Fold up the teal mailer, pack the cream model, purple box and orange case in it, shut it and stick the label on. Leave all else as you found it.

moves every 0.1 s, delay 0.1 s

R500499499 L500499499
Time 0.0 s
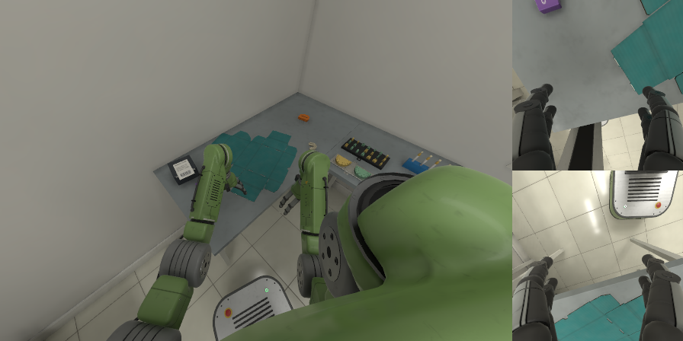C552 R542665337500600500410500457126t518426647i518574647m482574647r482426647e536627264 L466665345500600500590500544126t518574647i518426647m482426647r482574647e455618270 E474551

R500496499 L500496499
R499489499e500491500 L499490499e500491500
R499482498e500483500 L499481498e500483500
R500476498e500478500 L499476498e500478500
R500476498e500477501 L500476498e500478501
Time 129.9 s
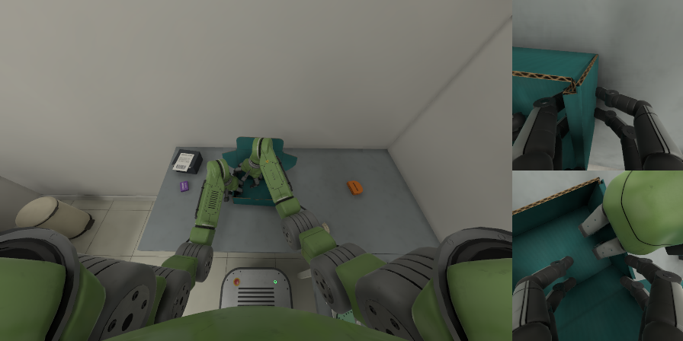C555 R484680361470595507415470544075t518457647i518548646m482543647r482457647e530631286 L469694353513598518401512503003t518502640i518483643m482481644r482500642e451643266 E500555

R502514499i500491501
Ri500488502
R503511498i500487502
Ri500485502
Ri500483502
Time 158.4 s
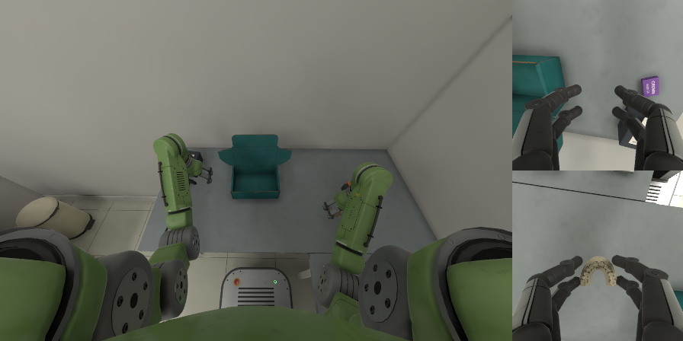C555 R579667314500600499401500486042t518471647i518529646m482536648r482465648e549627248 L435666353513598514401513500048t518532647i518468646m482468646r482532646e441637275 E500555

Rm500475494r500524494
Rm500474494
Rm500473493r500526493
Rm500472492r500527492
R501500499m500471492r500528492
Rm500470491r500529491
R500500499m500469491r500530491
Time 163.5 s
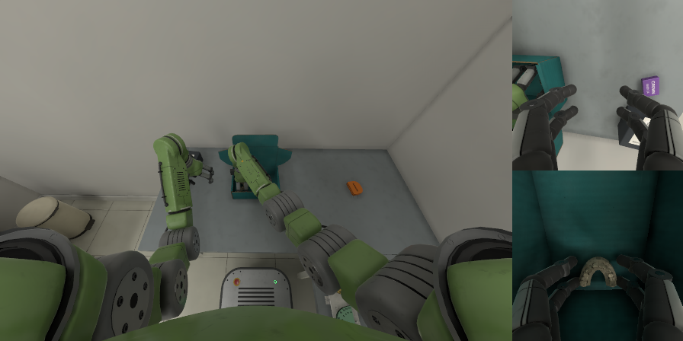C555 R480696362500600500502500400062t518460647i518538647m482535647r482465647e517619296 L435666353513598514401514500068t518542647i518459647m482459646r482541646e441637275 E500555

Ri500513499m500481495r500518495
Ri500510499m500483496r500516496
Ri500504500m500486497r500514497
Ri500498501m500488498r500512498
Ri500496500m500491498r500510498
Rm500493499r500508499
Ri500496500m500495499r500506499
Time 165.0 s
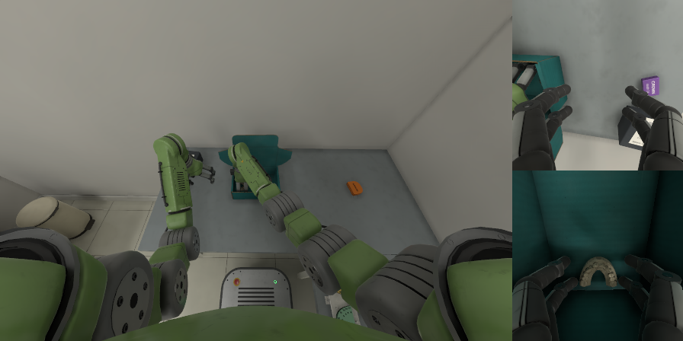C555 R480696362500600500502500400079t518453647i518548646m482542647r482459647e517619295 L435666353513598514401514500079t518548647i518453646m482452646r482548646e441637275 E500555

Rm500508500r500492500
Rr500494499
Rm500505499r500496499
Rr500498499
R501496499m500503500r500501500 L499499499500503500500
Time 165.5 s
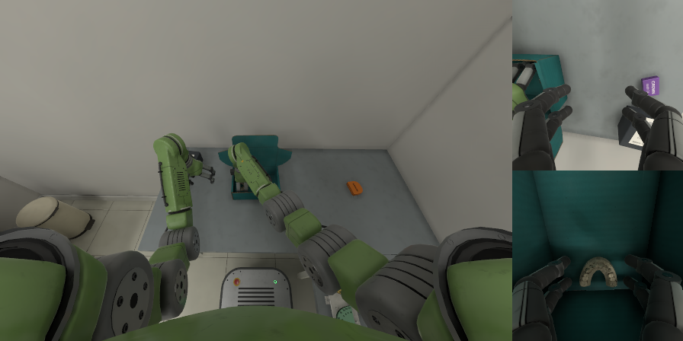C555 R480696362500600500502500400079t518453647i518548646m482549646r482450646e517619295 L435666352513598514401514500079t518548647i518453646m482452646r482548646e441637275 E500555

R501479499i500501500m500500501r500502500 L493503497501517501500
R501459500m500498500 L487507496502532503500
R500448499m500497500 L484509495503541503500
R503449498500501500500 L484509496503543504500
R515458498500508501500 L484510495503543504500
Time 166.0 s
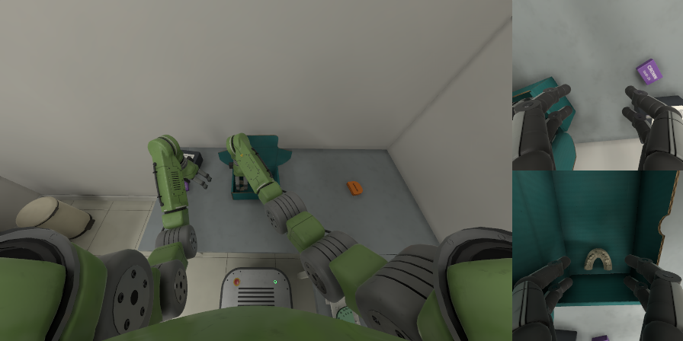C555 R480680362500600501502501400080t518453647i518548646m482549646r482451646e518617294 L429669351516598510411510545079t518548647i518453646m482452646r482548646e439636276 E500555

R529469497499516502500 L484509495503543504500
R541483496499522503500 L484509496503542504500
R548491495499526504500 L484509497503542504500
R551497494499528504500 L484509499503543504500
R550497494500528503500 L484508502503543504500
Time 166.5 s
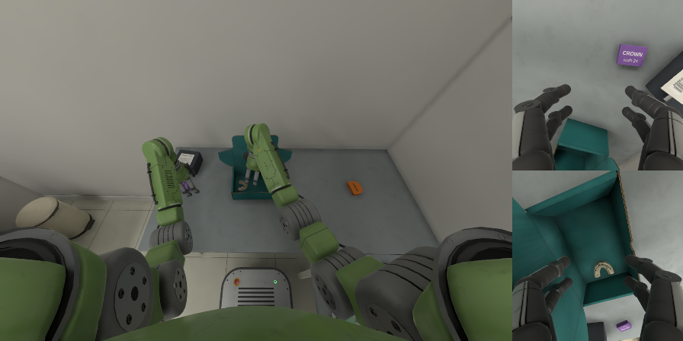C555 R498669360495600501468499405080t518452647i518548646m482549646r482451646e528619289 L420675350514599503468502595079t518548647i518453646m482452646r482548646e436633277 E500555

R550497494500528503500 L483509506503542504500
R549497495499527504500 L484509509503542504500
R549498495499527504500 L484509511503542504500
R550498495499528503500 L484509512503542504500
R550498494500528503500e519503488 L484509511503543504500e497497508
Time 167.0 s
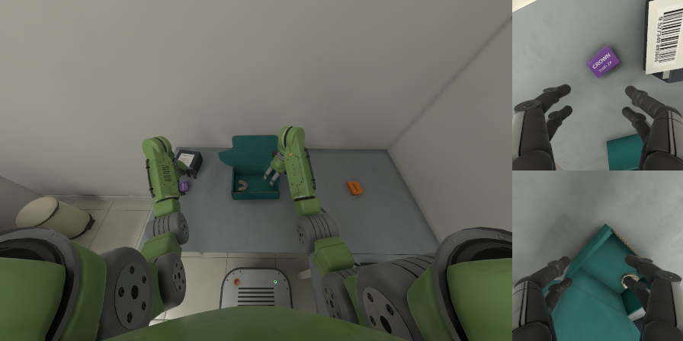C555 R523668358489599505426495433080t518452647i518548646m482549646r482451646e540626282 L411680354508600498543498590079t518548647i518453646m482452646r482548646e433629283 E500555

R549497494500527503500 L484509511503543504500
R549497493500527503500 L484509511503542504500
R549497494500527503500 L484508510503539504500
R549498494499528504500 L490505505503525502500
R545498495500526504500 L497501501502509501500
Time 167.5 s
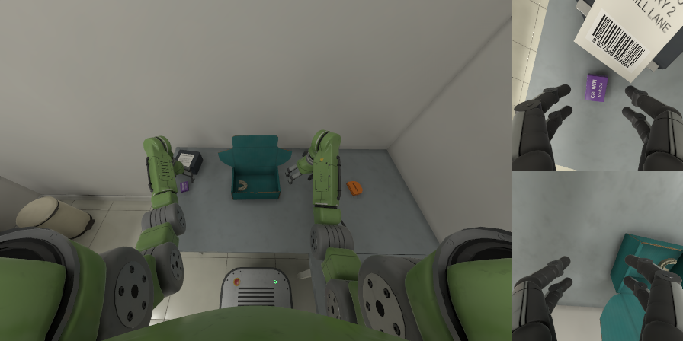C555 R549666356486598511403489477080t518452647i518548646m482549646r482451646e549628276 L402685360501600499593500538079t518548647i518453646m482452646r482548646e430626288 E500555

R529498496500516502500
hold
L500498499500500500500
hold
hold
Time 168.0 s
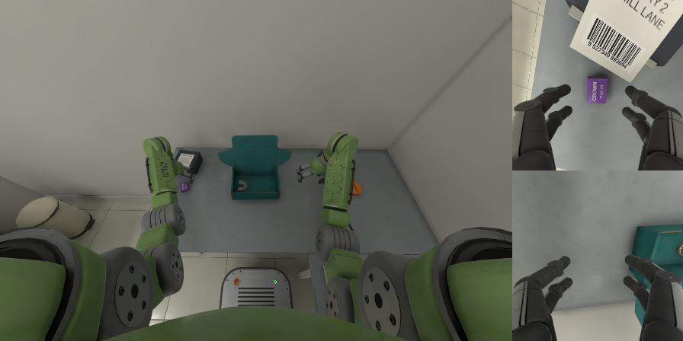C555 R559666355485598513401486496080t518452647i518548646m482549646r482451646e553629275 L402685360500600500594500534079t518548647i518453646m482452646r482548646e430626288 E500555

hold
hold
hold
hold
hold
L501511497500501500500t500494500i500506500m500506500r500494500
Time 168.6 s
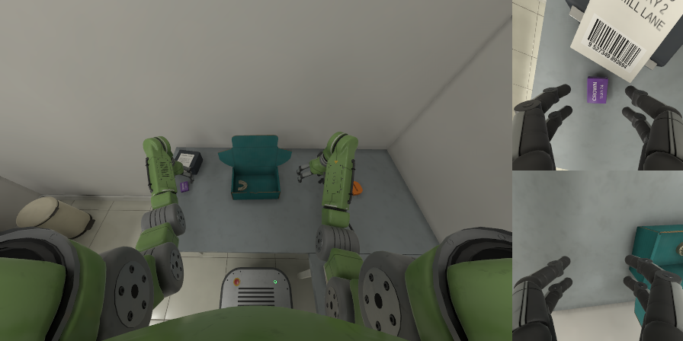C555 R559666355486598513401486496080t518452647i518548646m482549646r482451646e553629274 L402685360500600500594500535079t518548647i518453646m482452646r482548646e430626288 E500555

L501522496500502500500t500488500i500511500m500512500r500488500
L501526497t500488500i500512500m500512500r500488500
L501522499t500489500i500512500m500512500r500488500
L501513499t500489500i500512500m500512500r500488500
Lt500488500i500512500m500512500r500488500
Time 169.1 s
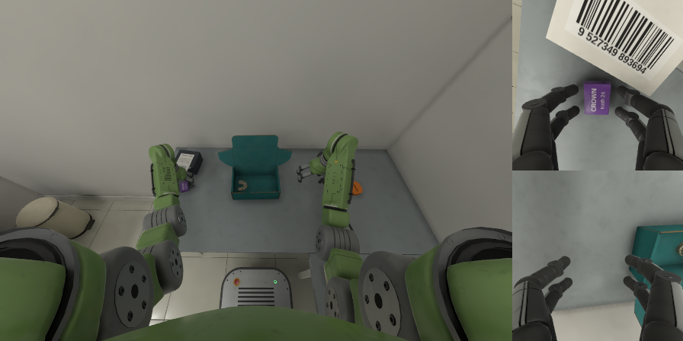C555 R559666355486598513401486496080t518452647i518548646m482549646r482451646e553629274 L402696359500600500594500533048t518532647i518467647m482467646r482533646e430628288 E500555

L500499499t500489500i500512500m500512500r500488500
Lt500497499i500505499m500505499r500495499
Lt500495498i500509498m500508498r500492498
Lt500492497i500512496m500511496r500489496
Li500511497m500510497
L500497499r500490497
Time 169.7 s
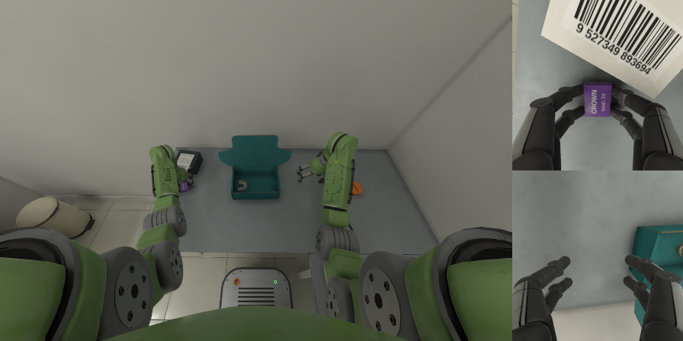C555 R559666355486598513401486496080t518452647i518548646m482549646r482451646e553629275 L402696360500600500594500533036t518526646i518474647m482474646r482526646e430628288 E500555

L500489499t500493498
L500478499
L501465499
L501456499
L500452499
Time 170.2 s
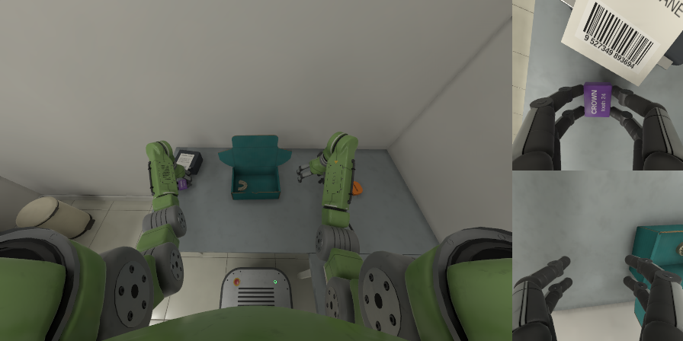C555 R559666355486598513401486496080t518452647i518548646m482549646r482451646e553629274 L402688359500600500594500533036t518526646i518474646m482474646r482526646e431627287 E500555

L500454499
L501470499
L501489499
hold
hold
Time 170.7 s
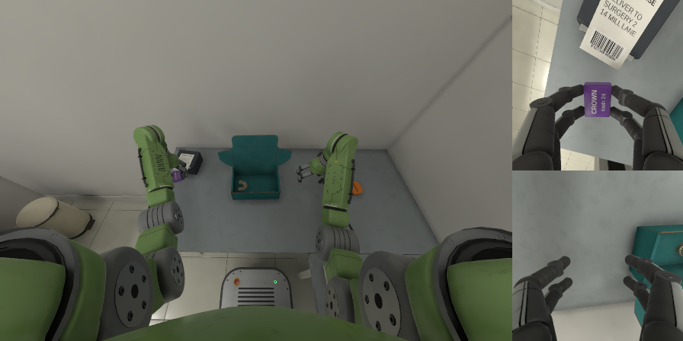C555 R559666355486598513401486496080t518452647i518548646m482549646r482451646e553629275 L402671360500600500594500533036t518526646i518474646m482474646r482526646e430622288 E500555

hold
L526498495500490500500
L552497491500480500500
L565497489500475500500
L565497490500474500500
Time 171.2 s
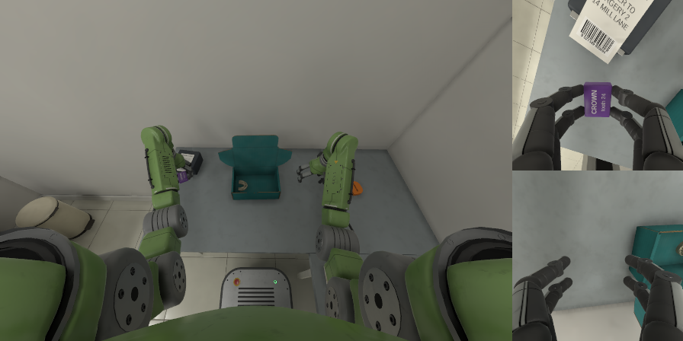C555 R559666355486598513401486496080t518452647i518548646m482549646r482451646e553629274 L416670358500600500587500550036t518526646i518474646m482474646r482526646e438626284 E500555

L565498491499474500500
L564498493499475500500
L564498497500475499500
L563497500500475499500
L563497504500474499500
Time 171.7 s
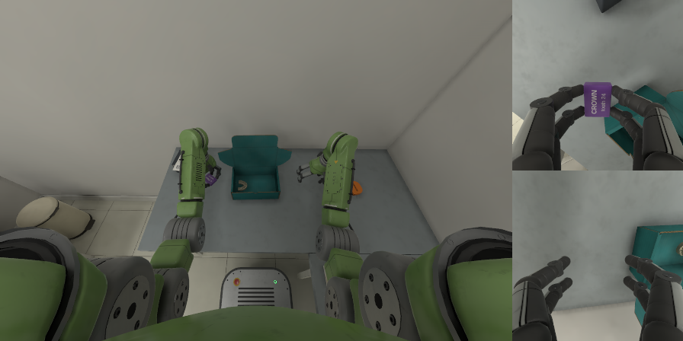C555 R558666355486598513401486496080t518452647i518548646m482549646r482451646e553629275 L446669355500600500559500581035t518526646i518474646m482474646r482526646e447629281 E500555

L564497507500474499500
L563497509500474499500
L562498510500475500500
L557505509500477500500
R500499499 L549514508501480499500
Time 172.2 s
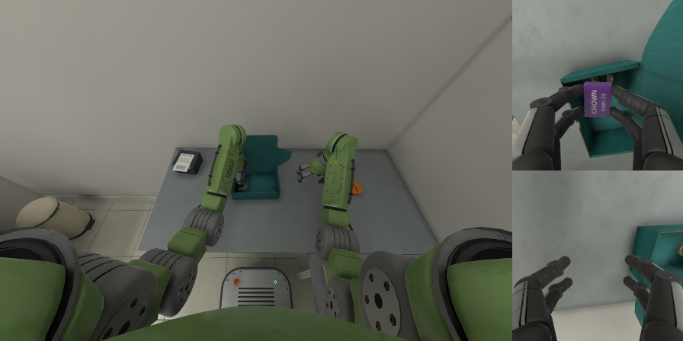C555 R558666355486598513401486496080t518452647i518548646m482549646r482451646e553629275 L479669359499600500517500599035t518526646i518474646m482474646r482526646e460628288 E500555

L529530504501487499500
L511542501
L500545499
L497541499
L497532499
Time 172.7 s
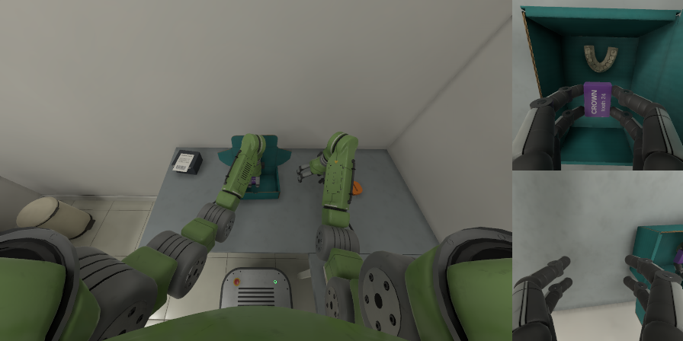C555 R558666355486598513401486496080t518452647i518548646m482549646r482451646e553629274 L493687361499600499497501600035t518526646i518474646m482474646r482526646e466630290 E500555

L498524499
L498512500
L498504499
hold
hold
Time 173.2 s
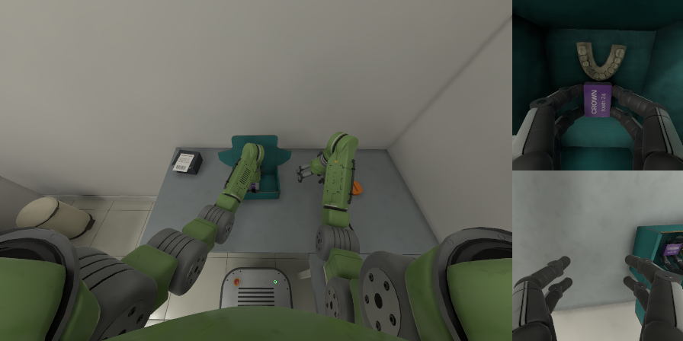C555 R558666355486598513401486496080t518452647i518548646m482549646r482451646e553629274 L493695361500600500497500600035t518526646i518474646m482474646r482526646e465631289 E500555

hold
hold
R499499499 L499499500
R498498499 L498499500
hold
R499499499
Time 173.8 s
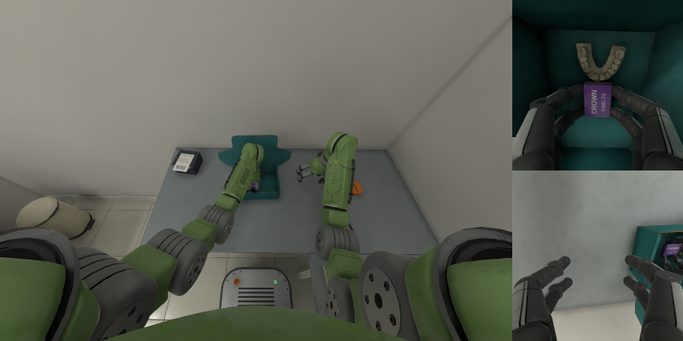C555 R558666355486598513401486496080t518452647i518548646m482549646r482451646e553629274 L493695362500600500497500600035t518526646i518474646m482474646r482526646e465631289 E500555

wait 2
Rt500493499i500506500m500505500r500495500 Lt500496499i500505499m500505499r500495499
Rt500492499i500507500m500507500r500493500 Lt501500500i500501500m500501500r500499500
Lt500501500i500499500m500499500r500501500
Rt500497500 Lt500502500i500499500m500498500r500502500
Lt500502500i500498500m500498500r500502500
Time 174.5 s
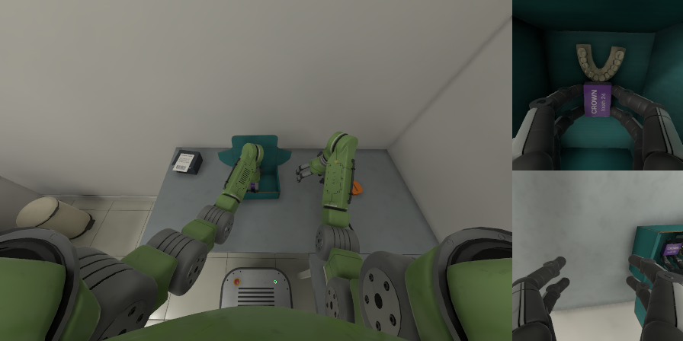C555 R558666355486598513401486496093t518445646i518554646m482554646r482446646e553629274 L492695362500600500497500600038t519527646i518473647m482473646r482527646e465631289 E500555

Ri500501500 Lt500503500i500497500m500497500r500503500
Lt500508500i500492500m500492500r500508500
Lt500513500i500487500m500487500r500513500
Lt500517500i500483500m500483500r500517500
hold
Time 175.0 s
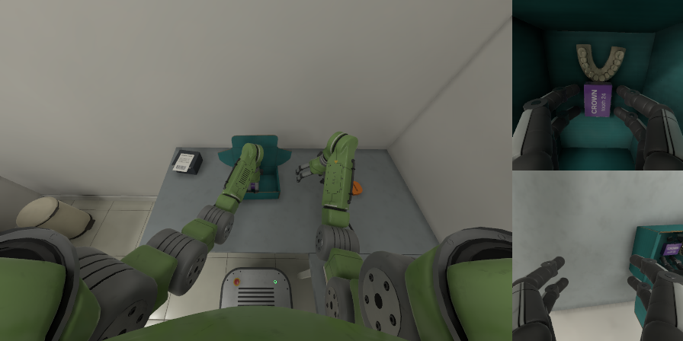C555 R558666355486598513401486496095t518444646i518555646m482555646r482445646e553629275 L492695362500600500497500600059t519538647i518463647m482463647r482537646e465631289 E500555

Lm500492500r500508500
hold
Li500498500r500502500
Lm500499500
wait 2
R511502500500500499500 L499489499
R532508501498498498500 L499469499
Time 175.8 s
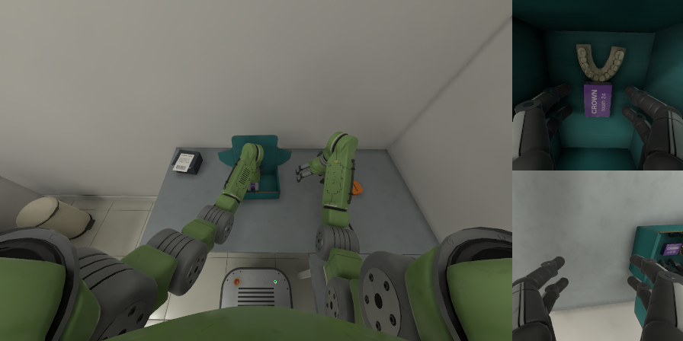C555 R558666355486598513401486496095t518444646i518555646m482555646r482445646e553629275 L492695362500600500497500600079t519547647i518452647m482452647r482548647e465631289 E500555

R548513502497497497500 L499453499
R554515503497497496500 L500449499
R555515503498496496500 L494454498499495499500
R553514503498496496500 L483465496499487498500
R553513502498497495500 L472477494499480497500
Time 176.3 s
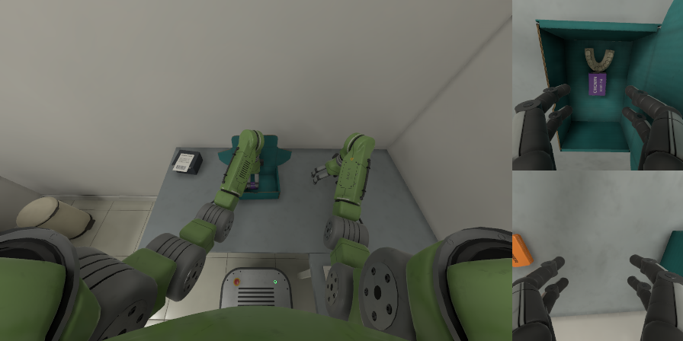C555 R581672356489599508401490492095t518444646i518555646m482555646r482445646e561627281 L492675362501600501495499600080t519548647i518452647m482452647r482548646e465628290 E500555

R552513502498497495500 L465489493499476497500
R553514502497496495500 L461496493499473497500
R554514503497496495500 L461497493500472496500
R554514503498497495500 L463498493500472496500
R553513503498497496500 L463498492499473497500
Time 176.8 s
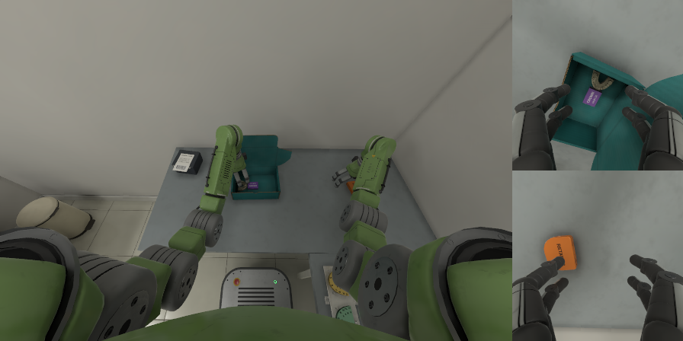C555 R610681358496600502401496485095t518444646i518555646m482555646r482445646e574620290 L475668359507600502453501588080t519548647i518452647m482452647r482548646e456631286 E500555

R541510502499497496500 L463498492499473497500
R520503501 L462497493500473497500
R504500499 L462497493500473496500
L461497492500473496500
L462498492500473496500
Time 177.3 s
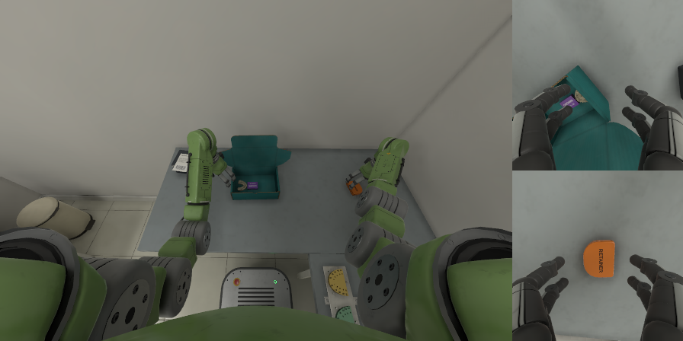C555 R626685359500600500402500482095t518444646i518555646m482555646r482444646e582614295 L455667355512599507417506555080t519548647i518452647m482452647r482548646e447635280 E500555

R498499499500500500500 L463498492500473497500
L464498493499473497500
L464497493500473496500
L471498494500479497500
L485499496500489499500
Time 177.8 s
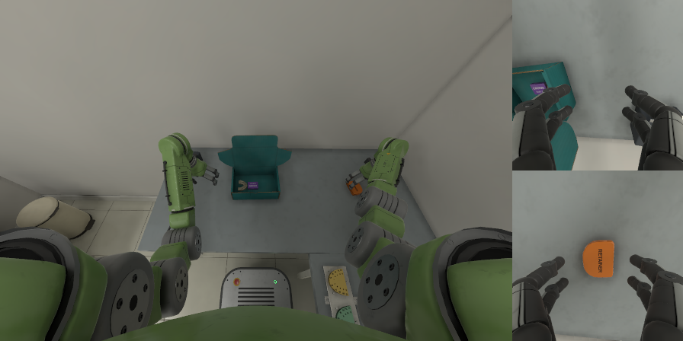C555 R627685359500600500402500482095t518444646i518555646m482555646r482444646e583614296 L437666352514598513401513509080t519548647i518452647m482452647r482548646e441638275 E500555

L496499499
R500499499
hold
hold
R499510499500501500500t500504500i500497500m500497500r500504500
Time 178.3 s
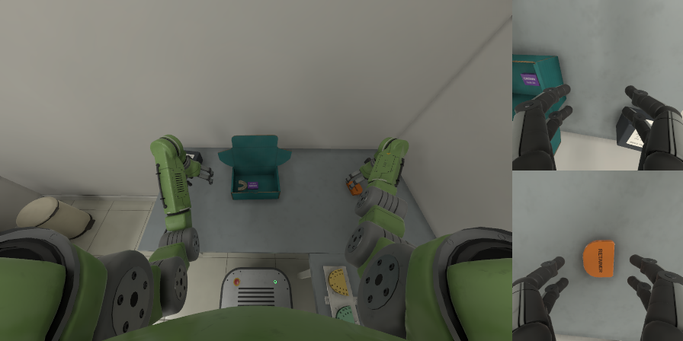C555 R627685359500600500402500482095t518444646i518555646m482555646r482444646e583614296 L433666351514598514401514499080t519548647i518452647m482452647r482548646e440638275 E500555

R499521499t500509500i500491500m500491500r500510500
R499525499t500512500i500488500m500487500r500513500
R499521500i500488500m500487500r500513500
R499512499t500506500i500488500m500488500r500513500
Rt500504500i500488500m500488500r500512500
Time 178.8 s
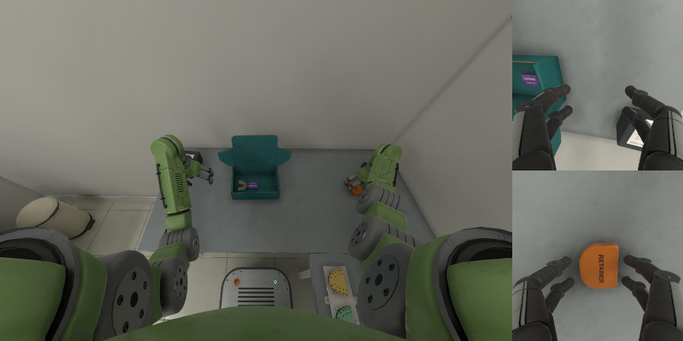C555 R627695360500600500402500483073t518455646i518545646m482544646r482456646e584613298 L433666351514598514401514499080t519548647i518452647m482452647r482548646e440638275 E500555

Rt500505500i500488500m500488500r500511500
Rt500507500i500495500m500495500r500505500
Rt500511500i500501500m500501500r500499500
R499499499t500503500i500494499m500494499r500507499
Rt500507499i500482496m500482496r500517497
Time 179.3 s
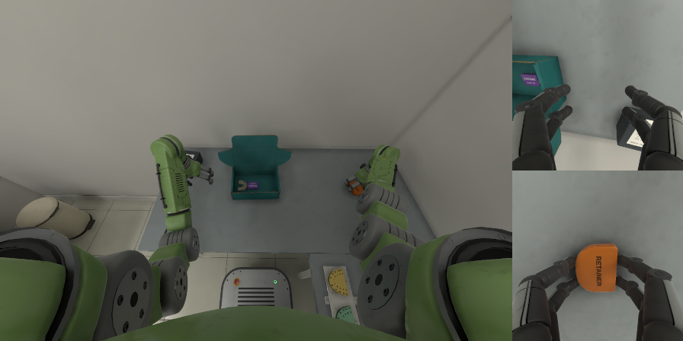C555 R627696359500600500402500483056t518463647i518535647m482535647r482464647e584613298 L433666351514598514401514499080t519548647i518452647m482452647r482548646e440638275 E500555

R499497499t500513497i500470492m500471492r500526494
R499488499t500516496r500526493
R499478499i500474493m500475493r500527493
R499465498i500475493
R499456498
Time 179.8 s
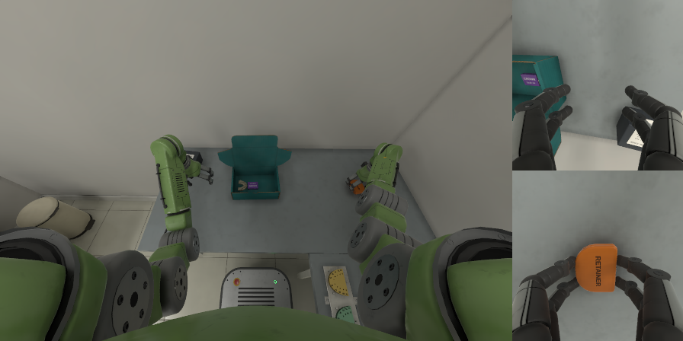C555 R627692359500600500402500483054t519463646i518533646m482531646r482466646e583614297 L433666351514598514401514499080t519548647i518452647m482452647r482548646e440638274 E500555

R499451499
R499455499
R499471499
R499489499
hold
